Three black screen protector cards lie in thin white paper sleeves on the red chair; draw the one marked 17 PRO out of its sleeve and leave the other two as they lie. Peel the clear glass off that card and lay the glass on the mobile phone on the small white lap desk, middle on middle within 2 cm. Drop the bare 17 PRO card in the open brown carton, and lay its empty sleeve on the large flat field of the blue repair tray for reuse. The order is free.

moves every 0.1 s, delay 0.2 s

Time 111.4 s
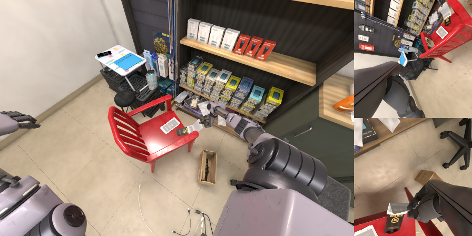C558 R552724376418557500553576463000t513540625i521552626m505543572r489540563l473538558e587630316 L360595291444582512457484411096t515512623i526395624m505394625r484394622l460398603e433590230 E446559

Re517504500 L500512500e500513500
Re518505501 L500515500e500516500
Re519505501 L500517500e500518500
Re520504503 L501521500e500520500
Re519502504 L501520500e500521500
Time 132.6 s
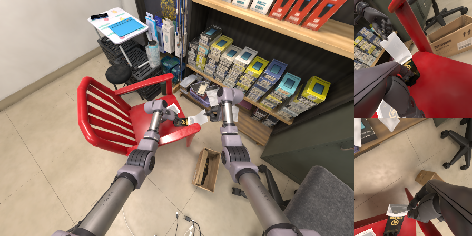C563 R549676345419557511547576455000t513540625i521552626m505543572r489540563l473538558e560628269 L485698342491600504401491493096t515512623i526395624m505394625r484394622l460398603e464626265 E499564

hold
L500500500
hold
hold
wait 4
R504504499
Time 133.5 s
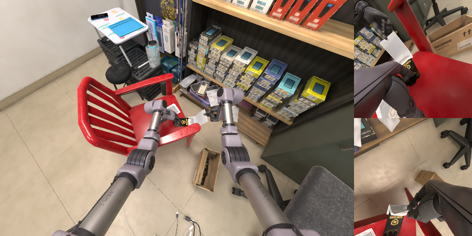C563 R549676345419557511547576455000t513540625i521552626m505543572r489540563l473538558e560628269 L485698342491600504401491493096t515512623i526395624m505394625r484394622l460398603e464626265 E499564

R509507498500501500500
R512509498
R511509498500501500500 L500501499
R511510498500501500500
R510510499
R510511500
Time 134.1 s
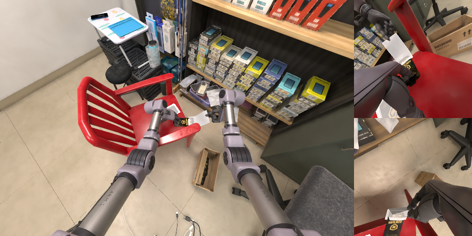C563 R554680344419557513546576455000t513540625i521552626m505543572r489540563l473538558e563628268 L485698342491600504401492493096t515512623i526395624m505394625r484394622l460398603e464626265 E499564

R509510500
R509511500
R509510500 Lm500501501
R508511500
R507512500
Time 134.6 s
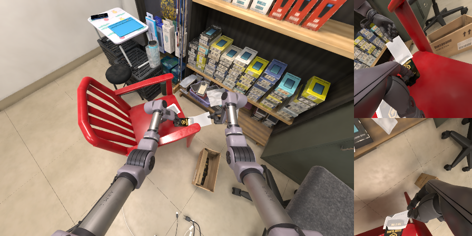C563 R558685344419557513546576454000t513540625i521552626m505543572r489540563l473538558e566627270 L485698342491600504401492493096t515512623i526395624m505393625r484394622l460398603e464626265 E499564

R507513500
R507513500
R506512500 Lm500501500
R505512500
R503508500
